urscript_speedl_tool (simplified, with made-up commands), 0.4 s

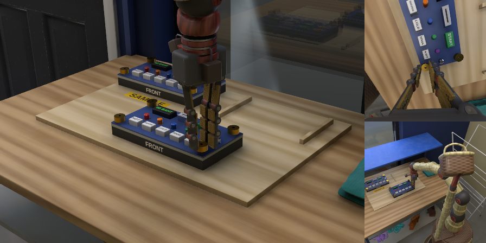R 19 512 1023, 0 100 -1, 83 0 56, 22. Base. Camera 589, -1 42 91, 100 3 0

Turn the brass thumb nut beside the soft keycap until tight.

speedl(in_tool([-0.001, 0.000, 0.000, 0.00, -0.01, 1.80]), a=5)
rq_move(183)
set_base([0.000, 0.000, 0.000])
